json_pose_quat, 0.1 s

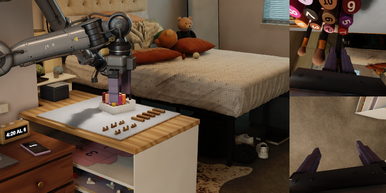R 500 7 1118, 0 0 -100, 0 100 0, 94. L 192 850 941, 42 57 -70, -80 59 0, 15. Base. Camera 928 -1193 1460, -27 93 -27, 96 28 0
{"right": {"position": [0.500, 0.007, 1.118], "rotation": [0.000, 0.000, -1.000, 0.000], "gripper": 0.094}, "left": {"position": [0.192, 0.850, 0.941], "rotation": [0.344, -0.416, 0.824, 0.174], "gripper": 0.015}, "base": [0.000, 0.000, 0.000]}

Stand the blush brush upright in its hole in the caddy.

{"left": {"position": [0.192, 0.849, 0.935], "rotation": [0.344, -0.415, 0.824, 0.173], "gripper": 0.008}}
